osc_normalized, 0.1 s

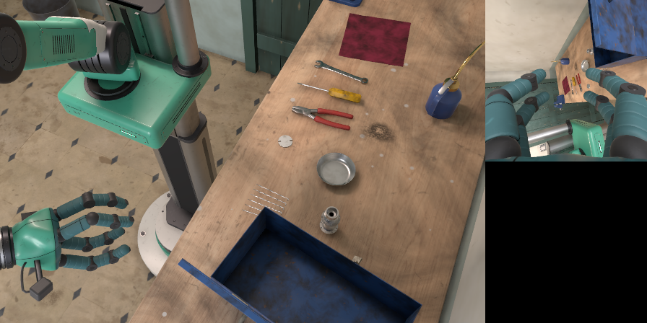R 423 337 1290, -69 62 -38, 37 -14 -92, 52, tips 19 -34 147, 18 34 146, -18 34 147, -18 -33 147. Camera 580 671 1941, -45 -28 -85, -45 89 -6

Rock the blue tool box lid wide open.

[-0.003, -0.006, 0.006, 0.000, 0.000, 0.000, 0.17, 0.000, 0.000, 0.000, 0.000, 0.000, 0.000, 0.000, 0.000, 0.000, 0.000, 0.000, 0.000]
